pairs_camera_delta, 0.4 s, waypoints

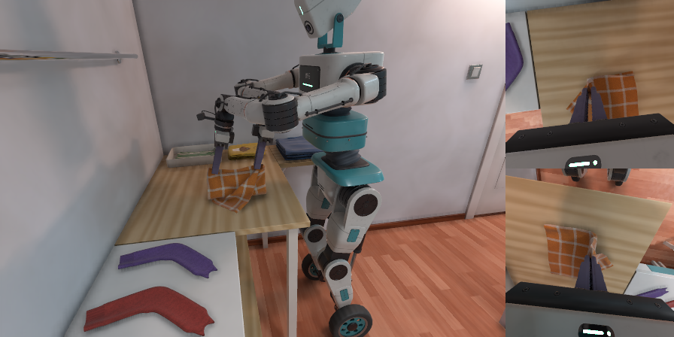R 17 -13 1032, -18 89 42, 12 44 -89, 3. L -145 5 1015, -22 89 40, -13 -44 89, 8. Base. Camera 1322, -6 -92 -40

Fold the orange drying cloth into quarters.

R: position x=-4 y=-4 z=+47 rotation rx=-2.2 ry=+0.3 rz=-0.4 grip=-3 | L: position x=-5 y=-5 z=+47 rotation rx=-1.5 ry=+0.0 rz=+0.4 grip=-2 | base forward=+0 left=+0 turn_left=+0.0
